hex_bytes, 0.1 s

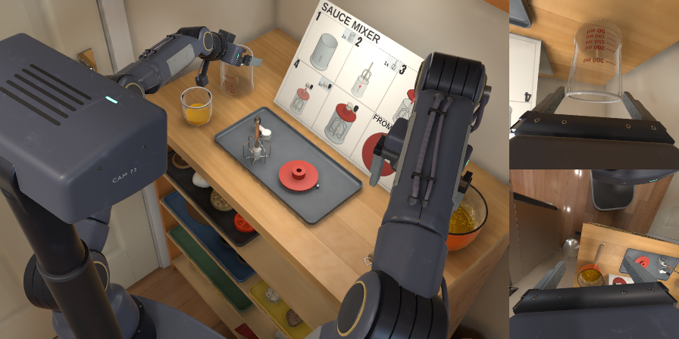R 245 696 544, 0 100 0, -85 0 53, 110. L -37 956 1216, 44 64 62, -82 0 58, 110. Base. Camera 1065, 0 76 65, 100 0 0

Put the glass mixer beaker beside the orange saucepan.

8008008008008008000008417FF824800800800000800800800
